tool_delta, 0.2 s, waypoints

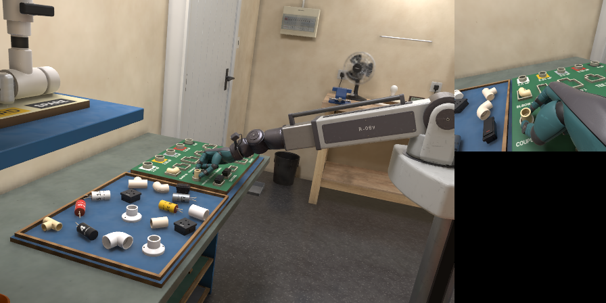R -45 481 1262, -53 71 -46, -67 -2 74, 0, tips 15 34 122, 15 66 123, 7 32 70, -8 29 64, -17 31 57. Base. Camera 1337, 3 30 95, 99 -11 0

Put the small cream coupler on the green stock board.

R500500500501500499500t500499500i500501500m500500501r500499501l500500501 B500500500
